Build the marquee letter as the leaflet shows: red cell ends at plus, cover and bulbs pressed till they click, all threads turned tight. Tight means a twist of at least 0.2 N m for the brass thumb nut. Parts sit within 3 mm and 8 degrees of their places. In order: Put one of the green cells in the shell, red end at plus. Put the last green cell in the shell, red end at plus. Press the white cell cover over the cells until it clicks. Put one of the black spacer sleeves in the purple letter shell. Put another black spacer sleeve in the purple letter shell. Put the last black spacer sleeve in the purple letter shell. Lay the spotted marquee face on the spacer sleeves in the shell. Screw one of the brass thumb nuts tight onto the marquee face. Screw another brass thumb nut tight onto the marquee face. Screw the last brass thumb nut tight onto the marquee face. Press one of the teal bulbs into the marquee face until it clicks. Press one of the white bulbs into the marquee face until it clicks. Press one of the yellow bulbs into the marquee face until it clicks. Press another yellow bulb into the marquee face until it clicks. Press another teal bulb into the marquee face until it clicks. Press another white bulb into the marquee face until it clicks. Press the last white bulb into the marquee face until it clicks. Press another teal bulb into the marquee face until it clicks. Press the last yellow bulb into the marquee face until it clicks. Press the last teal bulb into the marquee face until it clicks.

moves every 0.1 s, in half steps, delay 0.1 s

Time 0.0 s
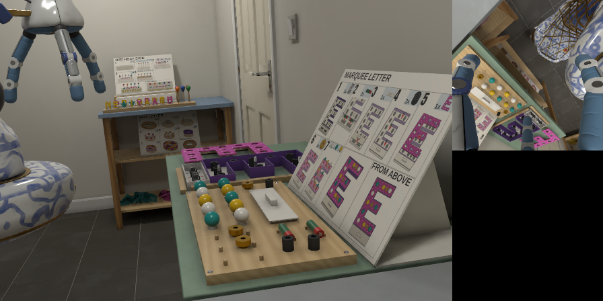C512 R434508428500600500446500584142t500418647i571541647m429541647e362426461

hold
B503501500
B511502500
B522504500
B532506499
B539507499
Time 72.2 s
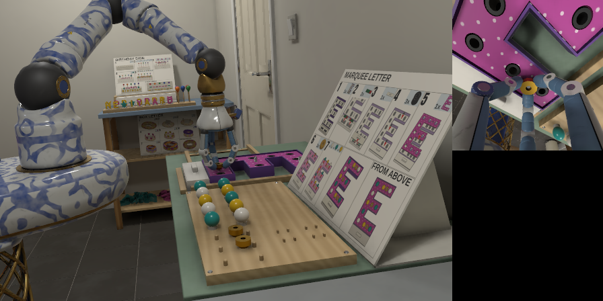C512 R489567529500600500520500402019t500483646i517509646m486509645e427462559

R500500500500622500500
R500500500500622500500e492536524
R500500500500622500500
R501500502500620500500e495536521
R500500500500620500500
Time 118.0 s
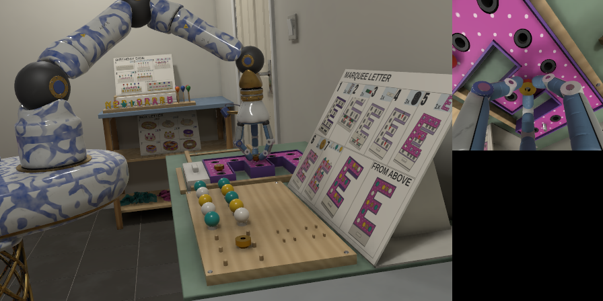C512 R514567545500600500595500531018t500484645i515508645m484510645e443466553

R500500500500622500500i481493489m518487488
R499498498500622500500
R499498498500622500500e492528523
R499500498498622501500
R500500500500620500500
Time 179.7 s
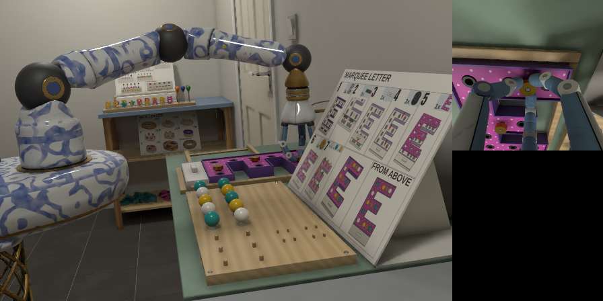C512 R543568536500600500468500405017t500484645i516502645m488514645e464489545

R498498501500504500500t501521488i465502480m519468479
R498498501500512500500t501521488i465503480
R500498500500520500500t501521488m519467478
R499498498500520500500t501521488i465504480m519466478
R497498499500518500500t501521487i465505480m518465477
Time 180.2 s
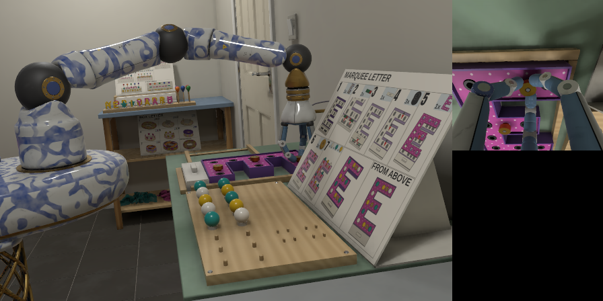C512 R543568536499600500459499409017t500484645i515502645m487514646e464490545

Rt501521487
Rt502521487m518465477
Rt502521488
Rt502521488
Rt501515492i473501486m517474484
R500498500500496500500t500505498i493500497m505493497
R500498500500490500500t500499500i500501500m499500500
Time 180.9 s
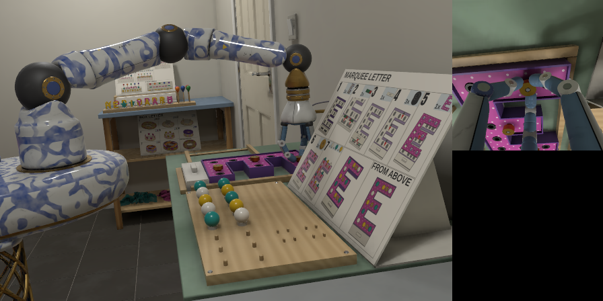C512 R543568536499600500456499410017t500484645i516502645m487514646e464490545

Rt500499500i501501500
R500496500t500498500i501502500m498500500
R500488500t500498500i501502500m498500500
R496476497m498500500
R485460490500498500500t500495500i504506500m494500500
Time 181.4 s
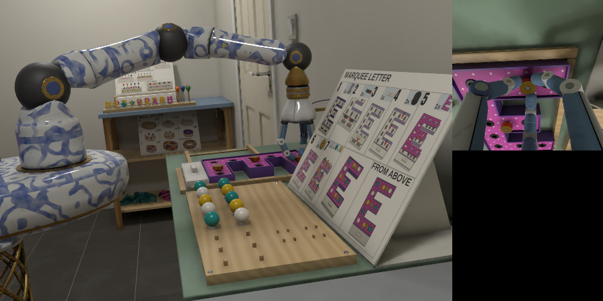C512 R543567536499600500459499409024t500481645i518504645m484516646e464489545

R468450478t500495501i504507501m494499501
R446454463500498500500t500495501i504506501m495498500e458452524
R428468450500496500500i502504501
R414484439500494500500
R403494431498494501500
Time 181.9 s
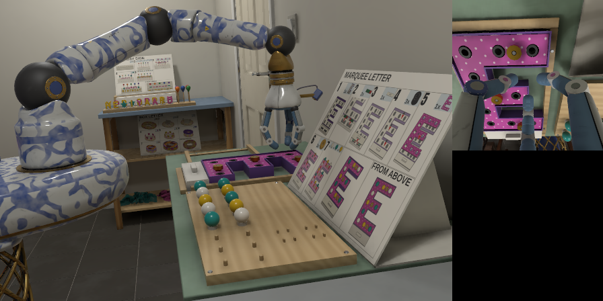C512 R530557527501600500462501408034t500475646i522511646m478514646e456478549

R399498429i500501500e451452510
R399500429499496503500e455456505
R398500427499494503500e461456498
R398502427498494501500e464454492
R399508429496494502500e468458487
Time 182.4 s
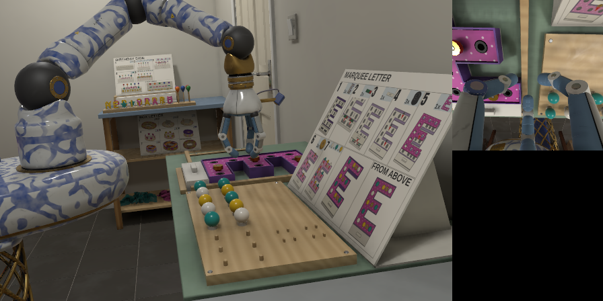C512 R504556509501600501466501406035t500475646i522513646m478513646e443464551

R402514430497494504500e477464483
R413520437499494503500e491474482
R428522450
R449520463
R470514477
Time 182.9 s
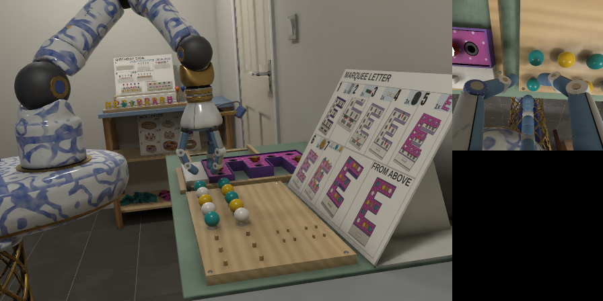C512 R482561493501600501470501405035t500475646i522513646m478513646e438454546

R487506489498498501500
R496500497
hold
hold
R501508497
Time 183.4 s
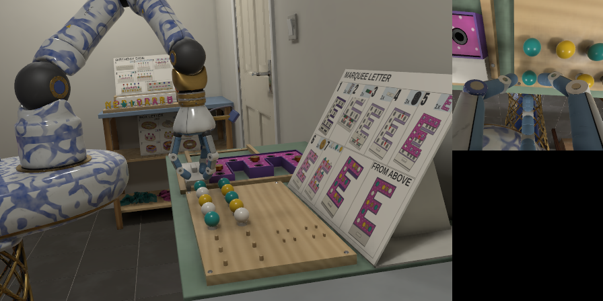C512 R479562491500600500471500404035t500475646i522513646m478513646e438453544

R501516493
R500522496
R499524498t500502500i498499500m501499500
R500520500t500505500i496498500m503497500
R500516500
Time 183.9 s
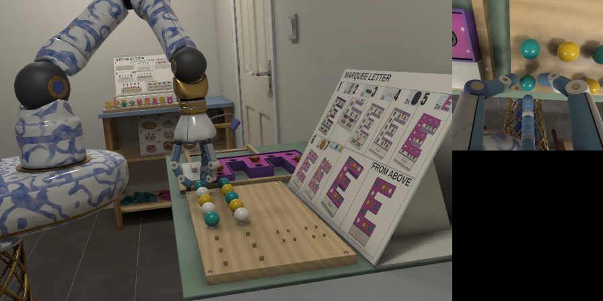C512 R479567490500600500471500404033t500476646i521512646m479513646e442455544

R500508500t500505500i496498500m503498500
Rt500504500i496498500m503498500
R500500500m503498500
Rt500501500i499499500m501500500
Rt500508496i490494495m510495495
R500498500t500515493i481489489m518490490
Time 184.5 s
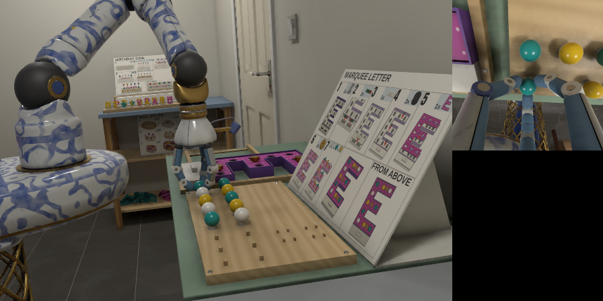C512 R479568490500600500471500404023t500481647i517510647m482510646e443456544

R500490500t500516491i479488487m520488488
R500476500t500515492i481489488m519489489
R501460502t500514493i482489489m518490490
R505450504m519489489e470486507
R516454517t500514493
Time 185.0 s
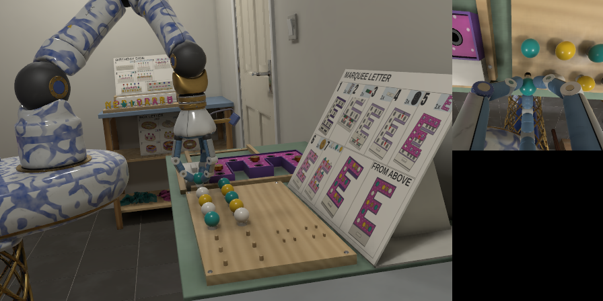C512 R480562490501600500471500404019t500484645i515509646m483509646e440454543

R529466534
R548482556
R563492573
R574498585e506538533
R579500590e512542532
